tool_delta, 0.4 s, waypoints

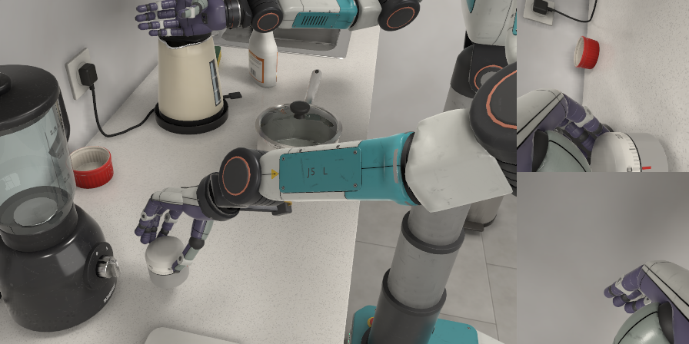R -183 352 935, -57 -17 -81, -82 18 54, 93, tips 15 -10 122, 21 103 119, 4 105 123, -13 105 119, -28 102 98. L -131 559 514, -44 85 -30, 56 0 -83, 53, tips 15 -14 123, 22 -83 123, 3 -81 123, -12 -75 120, -27 -76 107. Camera 1564, 1 62 78, 100 -1 0

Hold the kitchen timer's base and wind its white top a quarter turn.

R500499500m500499500r500499500 L505447406497500496485t503467489i498526496m501514497r500501500l500500500
